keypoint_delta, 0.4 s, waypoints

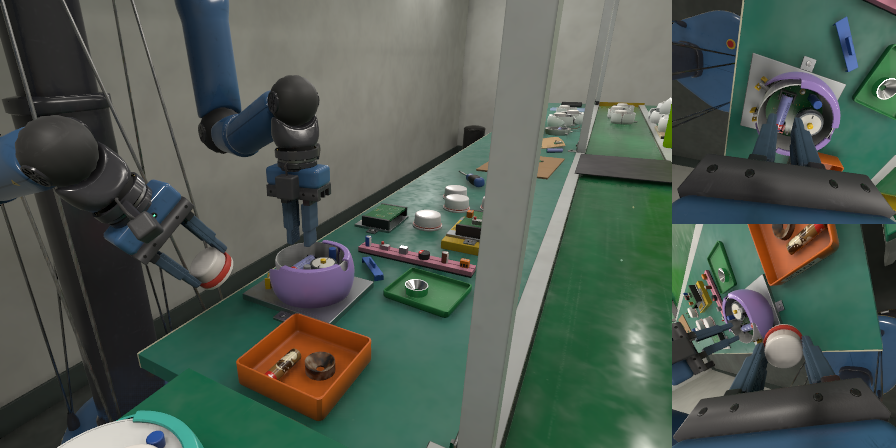R -194 260 539, 48 79 39, -54 61 -58, 49. L -65 278 666, 1 100 -2, 91 -1 -42, 22. Base. Camera 383, -1 36 93, 100 2 0

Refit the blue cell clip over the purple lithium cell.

R500500500496505495505495505 L523491528507499500503496442 B500500500
